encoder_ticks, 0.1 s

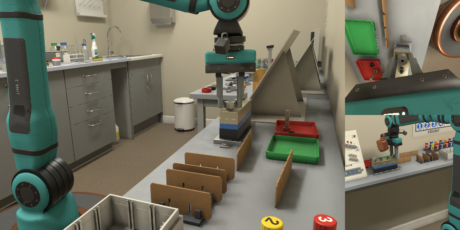R joints -33 -3 109 0 73 -96, 530 306 99, 1 0 -100, -77 -64 -1, 33. Camera 952 -253 244, -73 65 -24, 67 74 -4
1670,2017,3289,2047,2879,953,33

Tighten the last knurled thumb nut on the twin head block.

1670,2019,3288,2045,2882,876,21
